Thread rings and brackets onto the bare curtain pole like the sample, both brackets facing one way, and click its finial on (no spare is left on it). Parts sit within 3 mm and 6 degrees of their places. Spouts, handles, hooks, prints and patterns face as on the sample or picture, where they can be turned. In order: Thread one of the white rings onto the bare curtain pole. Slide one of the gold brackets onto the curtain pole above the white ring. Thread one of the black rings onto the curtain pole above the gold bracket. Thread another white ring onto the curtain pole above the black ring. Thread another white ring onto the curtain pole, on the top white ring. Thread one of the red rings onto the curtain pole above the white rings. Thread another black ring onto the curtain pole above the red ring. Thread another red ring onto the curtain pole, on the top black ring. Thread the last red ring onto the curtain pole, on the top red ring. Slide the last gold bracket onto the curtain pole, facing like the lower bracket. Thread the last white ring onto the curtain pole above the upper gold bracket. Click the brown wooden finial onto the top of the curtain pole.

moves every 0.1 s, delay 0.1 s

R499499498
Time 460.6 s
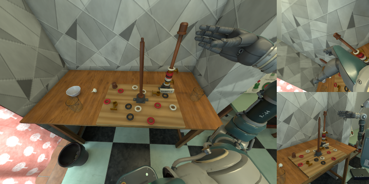C547 R551519321401493515515496599096t515488623i521606624m504606625r487607622l472604602e596606276 E481547

E508502
E529508
R499500499 E559517
E593527
E622535
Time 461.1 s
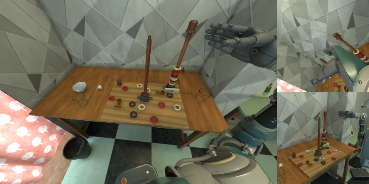C549 R564518313404493529529496596096t515488623i521606624m504606625r487607622l472604602e602605262 E489549

E644541
E655544
E656545
E647542
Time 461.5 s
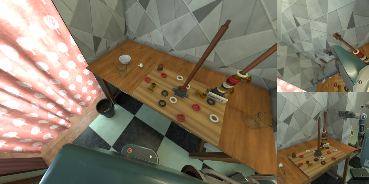C559 R602514266437493578578496563096t515488623i521606624m504606625r487607622l472604602e605601202 E523559

E627537
E599528
E563518
hold
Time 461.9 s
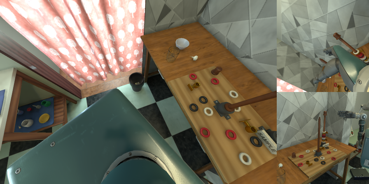C567 R607511213485493599599496515096t515488623i521606624m504606625r487607622l472604602e577599157 E553568

hold
hold
hold
hold
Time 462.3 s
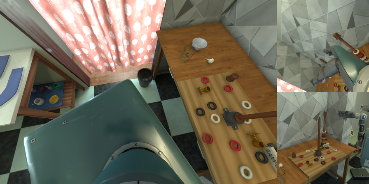C568 R605511206492493599600496508096t515488623i521606624m504606625r487607622l472604602e571598152 E557569

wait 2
B500505497
B500517491
B500532483
B500546476
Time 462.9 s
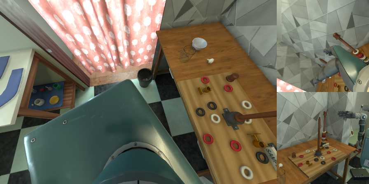C568 R605511206492493599600496508096t515488623i521606624m504606625r487607622l472604602e569598154 E557569

B501556470
B501561468
B501560468
B501555471
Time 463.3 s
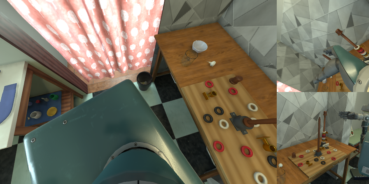C568 R605511206492494599600496508096t515488623i521606624m504606625r487607622l472604602e569598154 E557569

B501545475
B501532482
B500517491
hold
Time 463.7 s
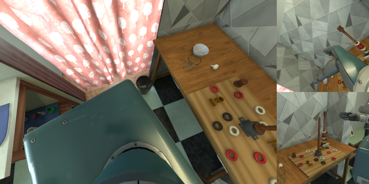C569 R605510205492494599600496508096t515488623i521606624m504606625r487607622l472604602e572598151 E557569

hold
hold
hold
hold
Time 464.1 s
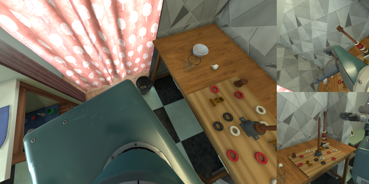C568 R605511205492493599600496508096t515488623i521606624m504606625r487607622l472604602e571598153 E557569

hold
hold
hold
hold
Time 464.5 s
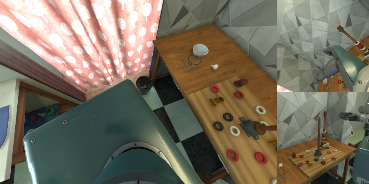C568 R605511206492493599600496508096t515488623i521606624m504606625r487607622l472604602e572598152 E557569

hold
E499499
E486494
E462484
E429472
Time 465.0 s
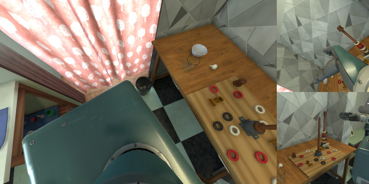C567 R606511210487493599599496513096t515488623i521606624m504606625r487607622l472604602e575599155 E554567

E397459
E370448
E351439
E341435
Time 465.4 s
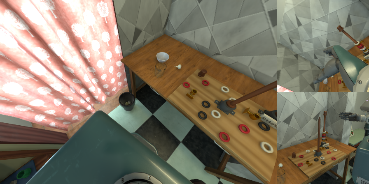C556 R604515259442493581581496558096t515488623i521606624m504606625r487607622l472604602e603602195 E526556

E340435
E350439
E369447
E397458
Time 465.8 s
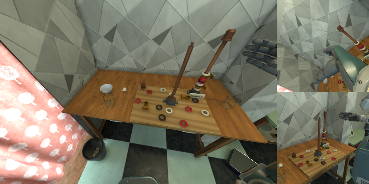C543 R570521307407493536536496593096t515488623i521606624m504606625r487607622l472604602e604608253 E493543

E431472
hold
hold
hold
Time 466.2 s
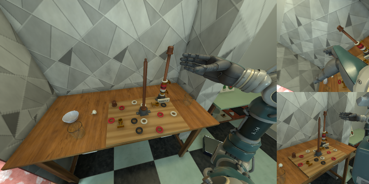C536 R543524322400493507507496600096t515488623i521606624m504606625r487607622l472604602e591611281 E476536

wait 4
Rm500499500
Ri498500500m500485500r500492501l500499501
Ri496500500m500453485r500462496l502480507
Ri495500500m501444465r502437471l505448499
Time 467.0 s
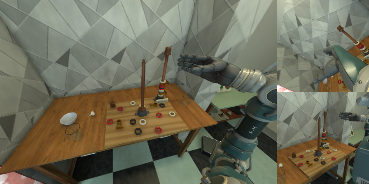C535 R542524323400493506506496600096t515488623i520606624m504598625r487602622l472603603e591611282 E475535

Ri496500500m502456453r502445450l507437472
Rm502481463r502471450l505457452
Rr501494471
Rl500500480
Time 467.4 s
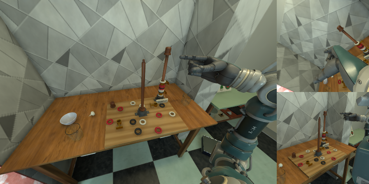C535 R542524323400493506506496600072t515488623i516605624m505545581r489540577l479539580e591611282 E475535

Rr501501497
R497503500500501498500t500505501i500490501m500500499l501500498
R494510502500502494500t500511501i500484501
R490519506499504490500t500511501i500484501
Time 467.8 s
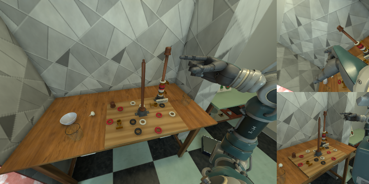C535 R542524323400494506507496600070t515489623i515603624m506544575r490540566l478539560e591611282 E475535

R486527511498507487500t500513500i500494500
R483532515497509485500t500502500i500496500
R481535517497510484500t500507500i500491500m500500499r500500499l500500499
R480535519497510484500i500498500m500499500r499500500
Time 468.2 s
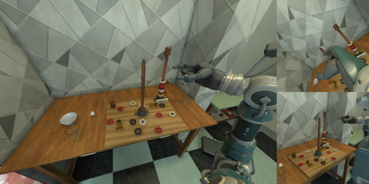C535 R537536328402512515515497599049t515503624i515589625m506544574r491541566l479539560e593612278 E475535

R479535520496510484500t500507500i500496500m500500499r500500499
R478536520495510485500t500502500i500504500m500500501r499500500
R477537520495511485500
R476539519494511485500r500500501l500500501
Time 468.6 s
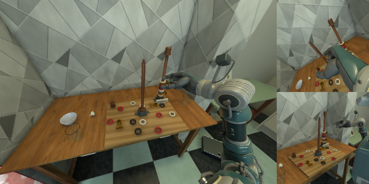C535 R528554339412537529530498595042t515507624i515585625m506544574r490540566l479539559e598607275 E475535

R475539517494511486500
R476538514494510487500
R478534510494509489500
R481531508494509490500
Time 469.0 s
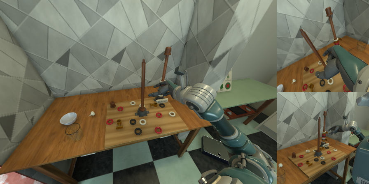C535 R518572346426557537544499590043t515507624i515587625m506544575r490540566l479539560e604594281 E475535

R482533506494510490500e489489527
R481536505494510490500e470517530
R477539504493510491500e463524530
R476542503491511490500e464513531
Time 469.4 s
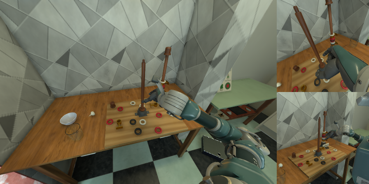C535 R512586350441569541556499583043t515507624i515587625m506544575r490540566l479539560e594596294 E475535

R477544501490512489500e466504530
R479544499490513489500e467499528
R481542499490512490500e469498524
R486536499491510491500e474500518
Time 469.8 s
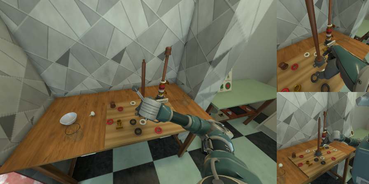C535 R504605351460582540571500571043t515507624i515587625m506544575r490540566l479539560e579597305 E475535

R490527499492507493500e480500513
R494517499494504495500e489494510
R497509499496502497500e496489508
R498504499498501498500e500489506
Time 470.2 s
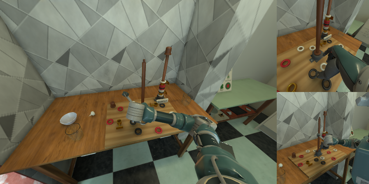C535 R501616351471589535577500564043t515507624i515587625m506544575r490540566l479539560e573594310 E475535

Re501494503
R499500499
hold
hold
hold
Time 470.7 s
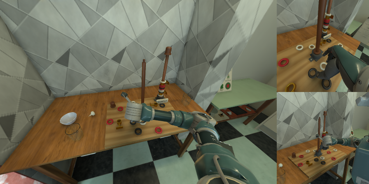C535 R501616351472590534577500563043t515507624i515587625m506544575r490540566l479539560e573593311 E475535

hold
R500499498
hold
R499499498
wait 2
R504508499e508495498
R508517499e515490496
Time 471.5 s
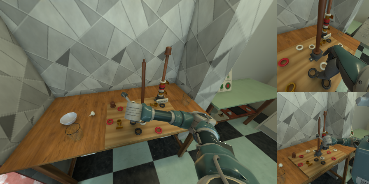C535 R501617351472590534577500563043t515507624i515587625m506544575r490540566l479539560e574592311 E475535

R512524500e519487495
R513526500e519485495
R514528500e517487495
R513527500
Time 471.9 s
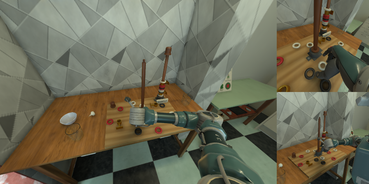C535 R505626351472590534578500563043t515507624i515587625m506544575r490540566l479539560e579588310 E475535

R510526500
R506523499
R502519499
R500515499
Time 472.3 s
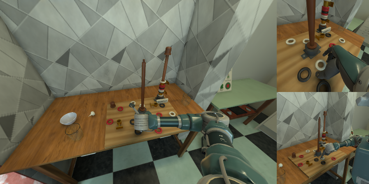C535 R510638352473590534578500563043t515507624i515587625m506544575r490540566l479539560e583589307 E475535

R499511498
R500508498
R500504499
hold
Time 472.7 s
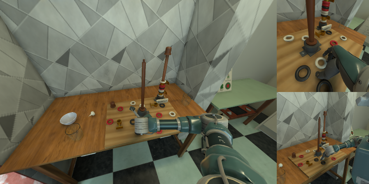C535 R510643352473590534578500563044t515507624i515587625m506544575r490540566l479539560e583590306 E475535

hold
R499501499
R499503499
hold
Rt499500500
